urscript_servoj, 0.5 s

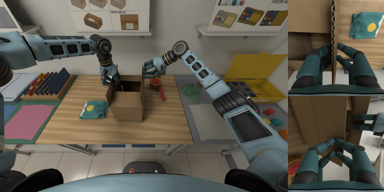R joints 66 22 -51 69 96 -76 -53, 587 -6 271, 3 76 -65, 2 65 76, 0, tips 19 -9 131, 19 6 129, -19 6 130, -19 -10 131. L joints 116 31 -124 83 -65 75 131, 541 181 236, 0 1 -100, 0 100 1, 0, tips 19 8 130, 19 -6 131, -19 -7 130, -19 7 131. Torso joints 765. Base. Head 0 52. Camera 130 0 638, 62 0 -79, 0 -100 0
servoj([1.1494, 0.3822, -0.8830, 1.1964, 1.6787, -1.3233, -0.9273]) # right
rq_move(255) # right
set_thumb([0.019, -0.009, 0.131]) # right
set_index([0.019, 0.006, 0.129]) # right
set_middle([-0.019, 0.006, 0.130]) # right
set_ring([-0.019, -0.010, 0.131]) # right
servoj([2.0266, 0.5402, -2.1684, 1.4450, -1.1322, 1.3022, 2.2939]) # left
rq_move(255) # left
set_thumb([0.019, 0.008, 0.130]) # left
set_index([0.019, -0.006, 0.131]) # left
set_middle([-0.019, -0.007, 0.130]) # left
set_ring([-0.019, 0.007, 0.131]) # left
set_torso([0.765])
set_base([0.000, 0.000, 0.0000])
set_head([0.0011, 0.9001])

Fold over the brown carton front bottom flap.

servoj([1.2118, 0.2831, -0.9608, 1.1167, 1.5961, -1.3360, -0.8777]) # right
rq_move(240) # right
set_index([0.019, 0.014, 0.133]) # right
set_middle([-0.019, 0.013, 0.133]) # right
servoj([2.0206, 0.5335, -2.1654, 1.4310, -1.1274, 1.3019, 2.2874]) # left
set_thumb([0.019, -0.003, 0.125]) # left
set_index([0.019, 0.010, 0.122]) # left
set_middle([-0.019, 0.008, 0.123]) # left
set_ring([-0.019, -0.014, 0.119]) # left
set_base([0.000, 0.000, 0.0002])
